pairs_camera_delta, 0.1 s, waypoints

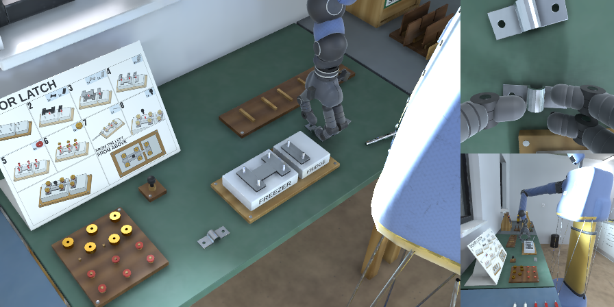R 234 -69 1616, -1 71 70, 56 59 -58, 22, tips 0 -23 158, 15 22 160, -15 21 160. Base. Camera 1111, 1 -71 -71

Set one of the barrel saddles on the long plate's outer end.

position x=+0 y=+5 z=+6 rotation rx=+0.0 ry=+0.6 rz=+0.6 grip=-1 thumb thumb_x=+0 thumb_y=+0 thumb_z=-1 index index_x=+0 index_y=+0 index_z=+0 middle middle_x=+0 middle_y=+0 middle_z=+0 | base forward=+0 left=+0 turn_left=+0.0
